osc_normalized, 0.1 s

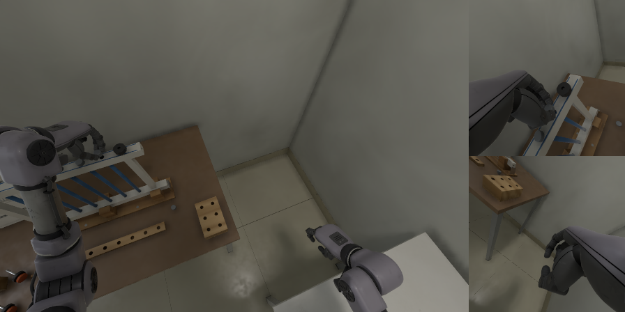R 288 -292 106, 0 0 -100, 94 35 0, 7, tips 16 31 108, 22 62 110, 5 44 74, -11 40 66, -27 38 59. L 558 333 373, 2 0 -100, -96 26 -2, 11, tips 16 -34 124, 22 -59 125, 5 -60 125, -12 -43 56, -28 -40 51. Base. Head -6 60. Camera 227 -7 854, 50 -6 -87, -11 -99 0

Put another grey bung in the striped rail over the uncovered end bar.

[0.000, 0.000, 0.000, 0.000, 0.000, 0.000, 0.86, 0.000, 0.000, 0.000, 0.000, 0.000, 0.000, 0.000, 0.000, 0.000, 0.000, 0.000, 0.000, 0.000, 0.000, 0.000, 0.000, 0.003, -0.019, 0.000, 0.000, 0.000, 1.00, 0.000, 0.000, 0.000, 0.000, 0.000, 0.000, 0.000, 0.000, 0.000, 0.000, 0.000, 0.000, 0.000, 0.000, 0.000, 0.000, 0.000, 0.000, 0.000, 0.000]
